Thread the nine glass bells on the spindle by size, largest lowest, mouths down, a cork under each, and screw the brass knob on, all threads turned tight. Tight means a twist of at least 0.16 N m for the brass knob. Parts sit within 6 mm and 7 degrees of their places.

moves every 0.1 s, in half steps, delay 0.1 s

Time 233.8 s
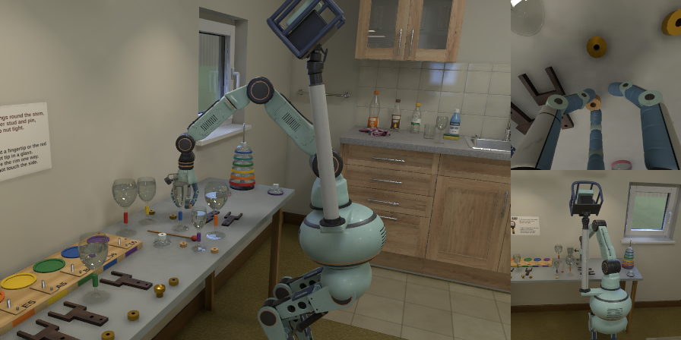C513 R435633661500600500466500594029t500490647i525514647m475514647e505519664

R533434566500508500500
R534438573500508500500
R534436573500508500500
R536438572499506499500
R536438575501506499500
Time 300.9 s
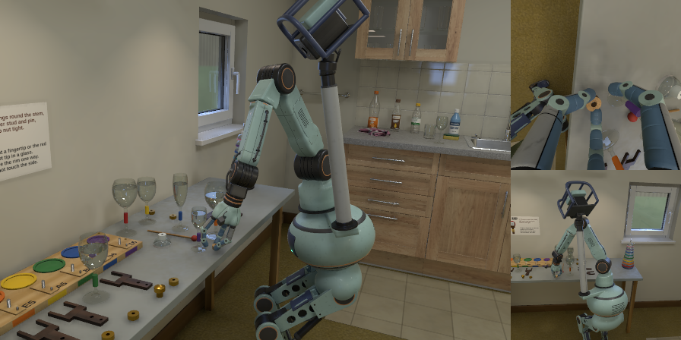C513 R472636572466594499428475564028t500491648i525514647m476515646e518507618

R500420503500470500500
R493424507500466500500
R489422511501462499500
R484418516501462499500
R482410524500462500500
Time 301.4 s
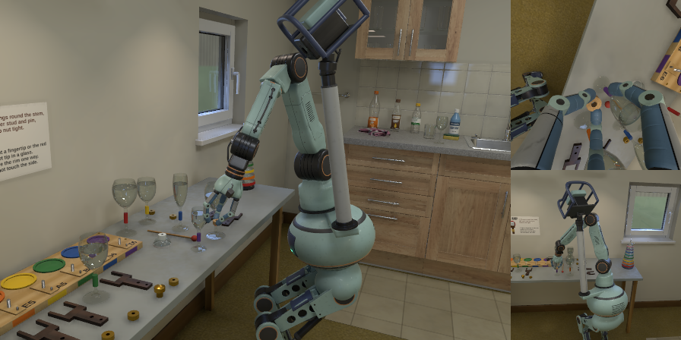C513 R472614574467594490413474542028t500491648i525514647m476515647e529498634

R480406534500466500500
R479404544500470500500
R476408552500478500500
R475416559500486500500
R473422567
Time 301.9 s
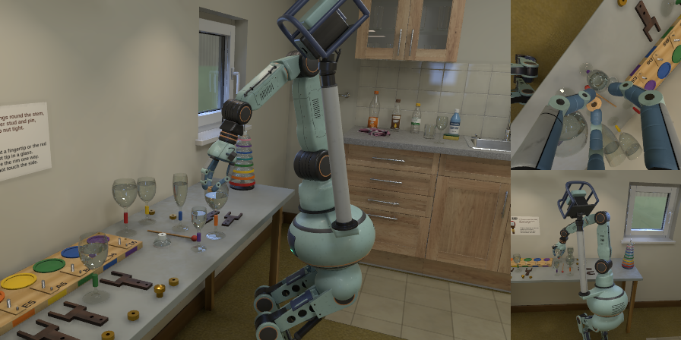C513 R467589584472594480405475516028t500491648i525514647m476515647e542494649

R475428574501504499500
R475434579501512499500
R473440586501518501500
R473448589501524501500
R472454593501530499500
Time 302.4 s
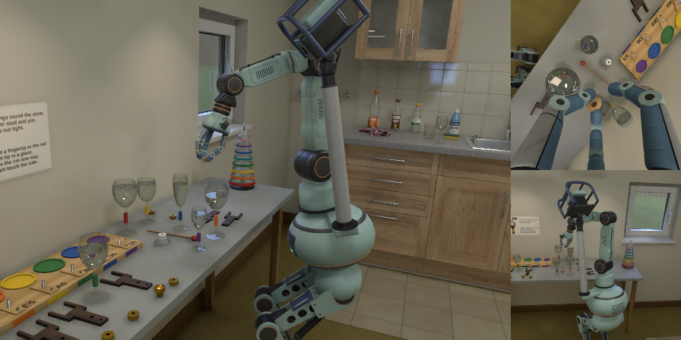C513 R460570604471594481405475521028t500491648i525514647m476515647e554493654

R472458596501534499500
R473466595501536501500
R475470593501538501500
R478476591503540500500
R479480589503540500500
